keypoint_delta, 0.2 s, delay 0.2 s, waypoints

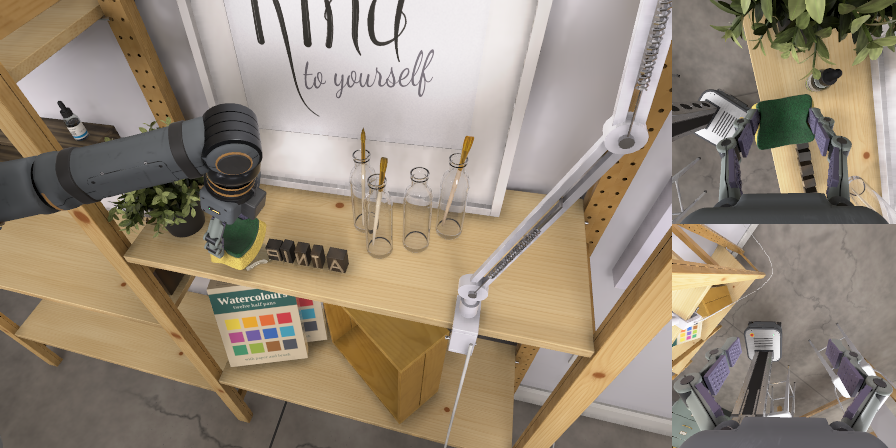R 360 373 55, 0 100 0, 48 0 -88, 106. L -222 528 460, -30 93 20, 44 -5 89, 67. Camera 612, -7 75 65, 100 10 0

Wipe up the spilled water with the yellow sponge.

R500500500501500500501501500 L499511508481502486499496487
